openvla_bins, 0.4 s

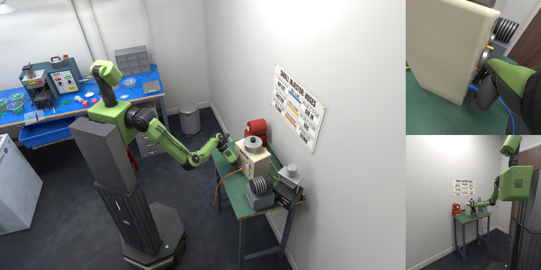R 221 188 1739, 35 60 72, 51 52 -68, 14, tips 16 26 107, 17 68 108, 7 43 69, -10 40 60. Base. Camera 2131, -7 -76 -65

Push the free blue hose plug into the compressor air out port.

125 123 121 131 133 122 39 129 129 128 128 128 128 128 129 130 128 128 130 128 128 128
